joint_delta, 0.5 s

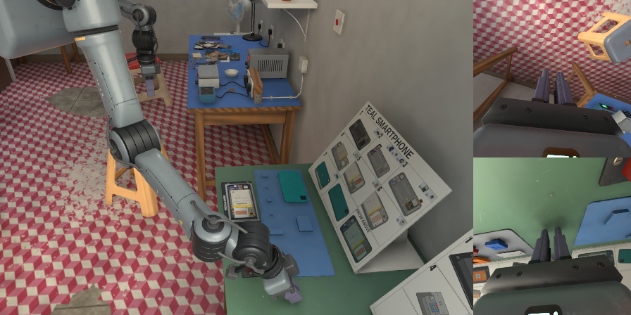R joints -3 14 104 66 -43 -53 -13, 56 -773 25, 33 -39 -86, 76 64 0, 13. L joints 74 18 -102 85 -72 -13 119, 455 71 137, -1 0 -100, 62 79 -1, 15. Torso joints 588. Base. Camera -405 -906 721, 68 44 -58, 56 -83 3

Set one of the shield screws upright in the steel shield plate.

R473544392489537232570494 L500501500501500500500500 B500500500
